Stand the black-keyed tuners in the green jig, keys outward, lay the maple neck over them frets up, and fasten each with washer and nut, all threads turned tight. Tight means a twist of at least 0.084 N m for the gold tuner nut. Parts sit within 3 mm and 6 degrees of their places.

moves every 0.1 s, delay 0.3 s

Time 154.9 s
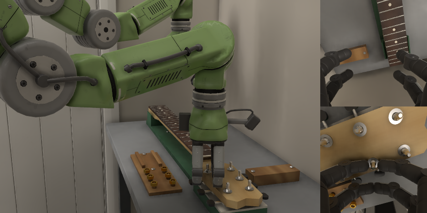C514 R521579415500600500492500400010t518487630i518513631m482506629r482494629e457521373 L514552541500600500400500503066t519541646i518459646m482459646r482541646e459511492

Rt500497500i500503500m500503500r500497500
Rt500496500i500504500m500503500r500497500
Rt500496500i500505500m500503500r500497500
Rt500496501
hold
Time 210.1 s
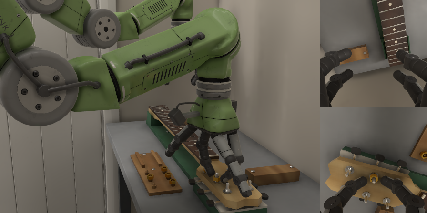C514 R523574412499600500434500575126t518396628i518603628m482518646r482482646e457524373 L514552541500600500400500503066t519541646i518459646m482459646r482541646e459511491

R507499499500443500500
R507500501500443500500
R507500502500443499500
R506499503500442499500
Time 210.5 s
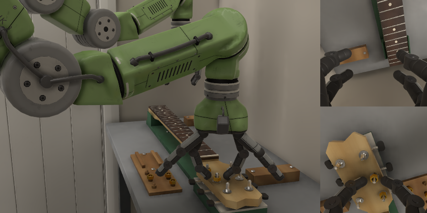C514 R526574411500600500400500508126t518396628i518603628m482518646r482482646e459521373 L514552541500600500400500503066t519541646i518459646m482459646r482541646e459511491

R504499505500442500500
R503499506500443500500
R502499507501442500500
R500500508501442500500
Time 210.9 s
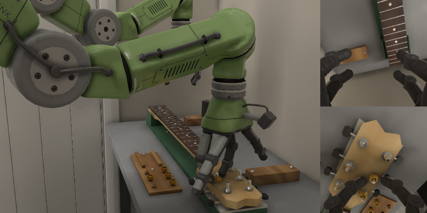C514 R529574412500600500438500421126t518396628i518603628m482518646r482482646e461518375 L514552541500600500400500503066t519541646i518459646m482459646r482541646e459511491

R498500507500443500500
R497499506500447500500
R497501504501467500500
R498503501501489500500
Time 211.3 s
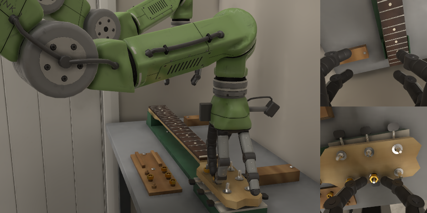C514 R530574416500600500521500402126t518396628i518603628m482518646r482482646e464515376 L514552541500600500400500503066t519541646i518459646m482459646r482541646e459511491

R499503499
hold
Rm500499500r500501500
R500500498500500500500m500499501
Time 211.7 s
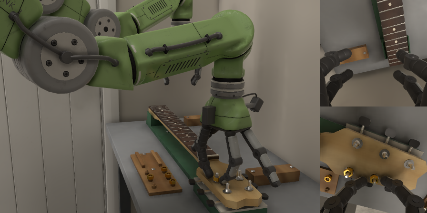C514 R529575418500600500558500419126t518396628i518603628m482518646r482482646e464514377 L514552541500600500400500503066t519541646i518459646m482459646r482541646e459511491

Rr500501501
Rm500499501r500501501
Rm500499501r500504501
R499501499m500492497r500508497
hold
Rm500494498r500504498
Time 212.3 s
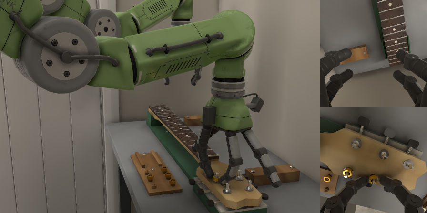C514 R529575417500600500558500419126t518396628i518603628m482517647r482482647e464514377 L514552541500600500400500503066t519541646i518459646m482459646r482541646e459511491

Rm500496499r500504499
hold
hold
hold
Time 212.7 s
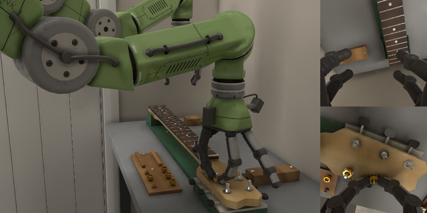C514 R529575417500600500558500419126t518396628i518603628m482513645r482487645e464514377 L514552541500600500400500503066t519541646i518459646m482459646r482541646e459511491

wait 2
R500500498500508500500
R500500497500518500500
R501500495500528499500
R501500494500537499500
R500500493500546500500
R499500491500552500500
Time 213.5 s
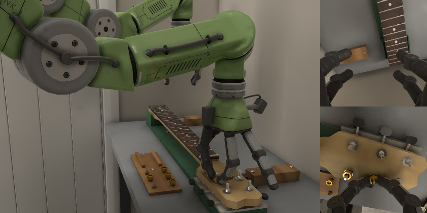C514 R530575417500600500547500412126t518396628i518603628m482513646r482487646e464515377 L514552541500600500400500503066t519541646i518459646m482459646r482541646e459511491

R497500491500554500500
R496500492500554500500
R494500493500554500500
R493500494500554500500
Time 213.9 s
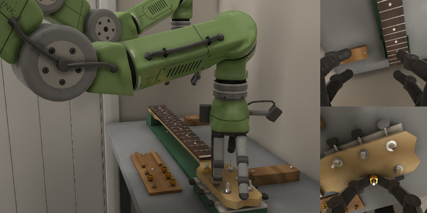C514 R530575414500600500482500402126t518396628i518603628m482513646r482487646e463517376 L514552541500600500400500503066t519541646i518459646m482459646r482541646e459511491

R492500495500554500500
R492500497499554500500
R492500499499555500500
R491500500500555500500
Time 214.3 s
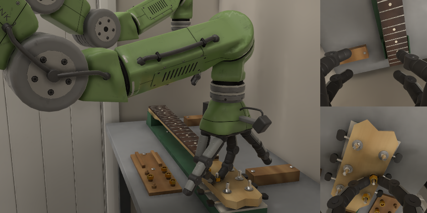C514 R528575411500600500415500447126t518396628i518603628m482513646r482487646e460520374 L514552541500600500400500503066t519541646i518459646m482459646r482541646e459511491

R492500501500554500500
R493500503500554500500
R494500505500554500500
R495500506500554501500
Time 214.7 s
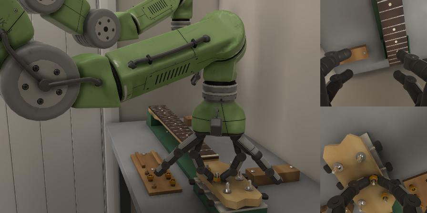C514 R525575411501600500404501527126t518396628i518603628m482513646r482487646e458522373 L514552541500600500400500503066t519541646i518459646m482459646r482541646e459511491

R496500506501554500500
R498500507501555500500
R500500507500555500500
R501500507500554500500
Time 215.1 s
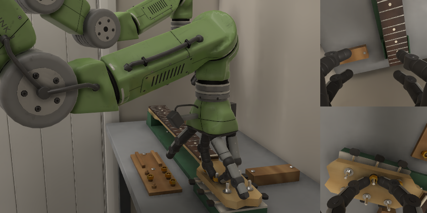C514 R522575413500600499455501589126t518396628i518603628m482513646r482487646e457525373 L514552541500600500400500503066t519541646i518459646m482459646r482541646e459511491

R502500506500554500500
R504500505501554500500
R505500504501554500500
R506500503500554500500
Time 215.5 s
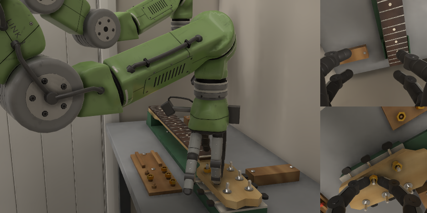C514 R522575417500600500536500593126t518396628i518603628m482513646r482487646e459526374 L514552541500600500400500503066t519541646i518459646m482459646r482541646e459511491

R507500502500555500500
R506500500501551500500
R503500499501531500500
R501500499500511500500
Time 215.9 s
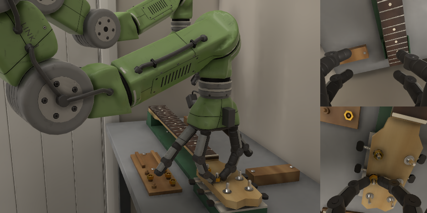C514 R524575419500600500593500537126t518396628i518603628m482513646r482487646e462528376 L514552541500600500400500503066t519541646i518459646m482459646r482541646e459511491

hold
hold
Rm500504500r500496500
Rm500503499r500497499
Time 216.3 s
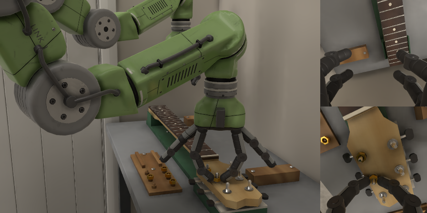C514 R526575419500600500599500488126t518396628i518603628m482513646r482487646e464528377 L514552541500600500400500503066t519541646i518459646m482459646r482541646e459511491

Rm500503499r500497499
Rm500504500r500496500
R499499499m500503501r500497501
hold
hold
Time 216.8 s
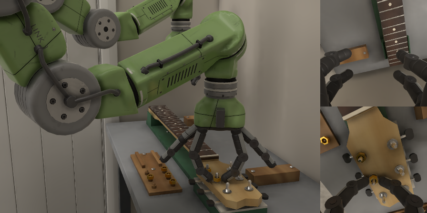C514 R526575419500600500599500489126t518396628i518603628m482515645r482484645e464528377 L514552541500600500400500503066t519541646i518459646m482459646r482541646e459511491

Rm500500501r500500501
hold
Rm500499501
Rm500499501
hold
R499500499500498500500m500500501
R497498499500488500500m500501501
R495497499501475500500m500503500
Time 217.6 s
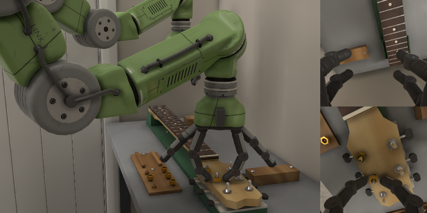C514 R526575419500600500599500489126t518396628i518603628m482517647r482482647e464528377 L514552541500600500400500503066t519541646i518459646m482459646r482541646e459511491

R494497498501461500500m500502499
R493498497500450500500m500501499
R492500495500445500500
R492500494500444500500m500499500
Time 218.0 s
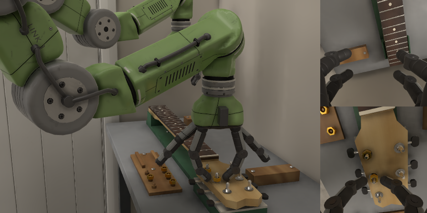C514 R525574419500600500599500516126t518396628i518603628m482518647r482482647e463528377 L514552541500600500400500503066t519541646i518459646m482459646r482541646e459511491

R494500493500444500500
R496499492500444500500e495492496
R498499491500444500500
R499500491500444500500
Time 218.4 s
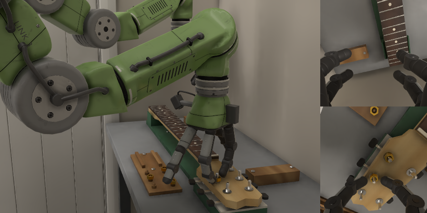C514 R522574417500600500555500584126t518396628i518603628m482518646r482482647e460527375 L514552541500600500400500503066t519541646i518459646m482459646r482541646e458511491

R501500491500444500500
R502500492500444500500
R504499493500444500500
R505499493500444500500
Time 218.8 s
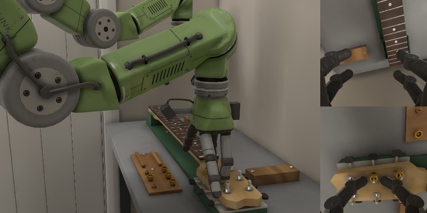C514 R522574414500600500483500599126t518396628i518603628m482518646r482482647e458524373 L514552541500600500400500503066t519541646i518459646m482459646r482541646e459511491

R506500495500444500500
R507500497500444499500
R507499498500444499500
R507499500500444500500
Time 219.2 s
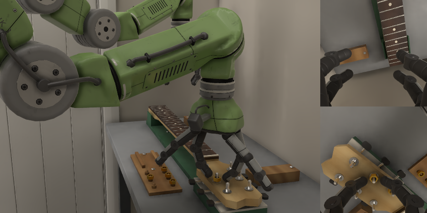C514 R524574411499600500409500542126t518396628i518603628m482518646r482482647e458522373 L514552541500600500400500503066t519541646i518459646m482459646r482541646e459511491

R507499502500444500500
R507499503500444500500
R505500504500445500500
R504500506501445499500
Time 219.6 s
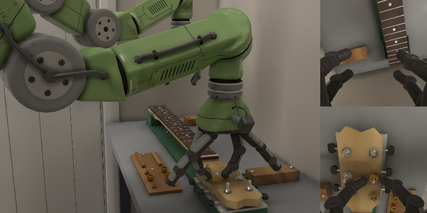C514 R528574411500600500409499459126t518396628i518603628m482518646r482482647e460519374 L514552541500600500400500503066t519541646i518459646m482459646r482541646e459511491

R502499507501444500500e504490503
R500499507500444500500
R498499507500444499500
R497500506501448500500
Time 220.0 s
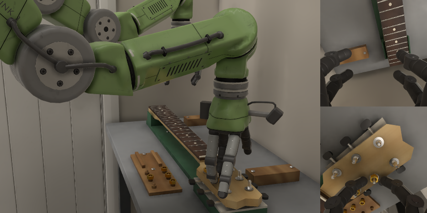C514 R530574414500600500471500404126t518396628i518603628m482518646r482482647e463517376 L514552541500600500400500503066t519541646i518459646m482459646r482541646e459511491

R498502503501468500500
R499503501
R499502499500499500500
hold
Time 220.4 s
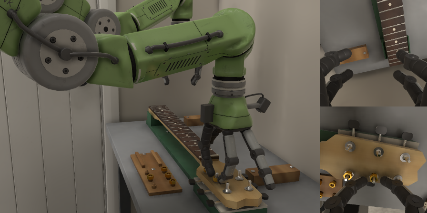C514 R530574417500600500547500412126t518396628i518603628m482518646r482482647e464513377 L514552541500600500400500503066t519541646i518459646m482459646r482541646e458511491

hold
Rm500497501
Rm500492497r500501500
Rr500508497
Rm500493497
Rm500496501
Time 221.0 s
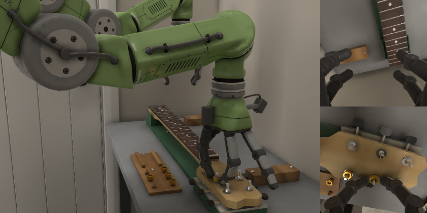C514 R530575417500600500551500414126t518396628i518603628m482517647r482482647e464513377 L514552541500600500400500503066t519541646i518459646m482459646r482541646e459511491

Rm500492497
hold
hold
hold
R500500499500509500500m500494497
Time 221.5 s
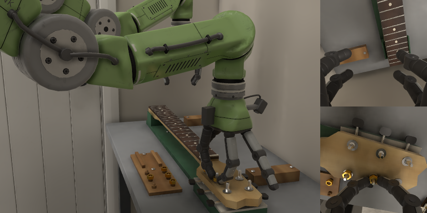C514 R530575417500600500550500414126t518396628i518603628m482512646r482486645e464513377 L514552541500600500400500503066t519541646i518459646m482459646r482541646e459511491

R500500497500519500500
R500499495500529500500
R500499494500539500500
R499499493500548500500
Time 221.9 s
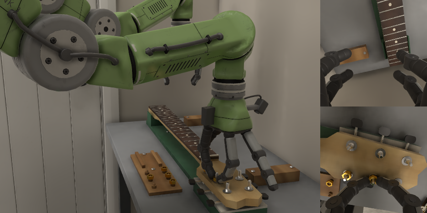C514 R530575417500600500546500411126t518396628i518603628m482511645r482486645e464513377 L514552540500600500400500503066t519541646i518459646m482459646r482541646e459511491

R498500491500554500500
R497500492500556499500
R495499493500557500500
R493499494500557500500
